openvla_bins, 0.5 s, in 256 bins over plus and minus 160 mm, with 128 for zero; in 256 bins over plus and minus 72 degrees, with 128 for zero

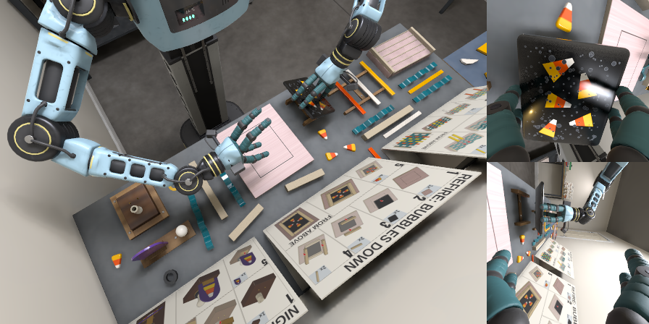R 53 -72 606, 84 -52 17, -7 -41 -91, 112, tips 19 -82 121, 19 82 121, -19 82 121, -19 -81 121. L 217 -214 772, -38 51 77, -68 41 -61, 112, tips 19 72 127, 19 -70 128, -19 -74 126, -19 68 129. Base. Camera 739, -1 -31 -95

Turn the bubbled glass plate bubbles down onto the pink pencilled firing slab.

128 128 128 128 128 128 255 128 128 128 128 128 128 128 128 128 128 128 128 104 152 92 110 102 137 255 128 128 128 128 128 128 128 128 128 128 128 128 128 128 128
